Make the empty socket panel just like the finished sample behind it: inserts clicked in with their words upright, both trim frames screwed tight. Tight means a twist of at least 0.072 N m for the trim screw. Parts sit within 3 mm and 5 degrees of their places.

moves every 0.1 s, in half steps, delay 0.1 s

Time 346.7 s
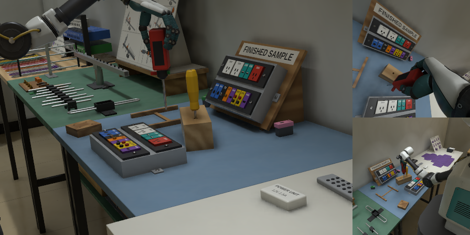C515 R493551638499599488600501504035t527521624i520573626m503570626r488563622l473566610e398530632

R560492506499492498500
R534492503
R513494502
hold
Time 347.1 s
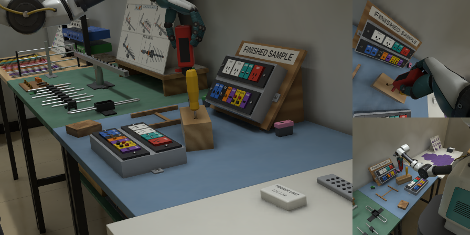C515 R505551638499599487600502509035t527521624i520573626m503570626r488563621l473566610e404521634

hold
hold
R499502503
R501512506
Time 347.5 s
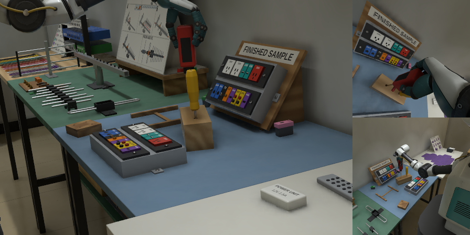C515 R505551638500599487600501509035t527521624i520573626m503570626r488563621l473566610e404521634

R500518504
R499516503
R496508500
hold
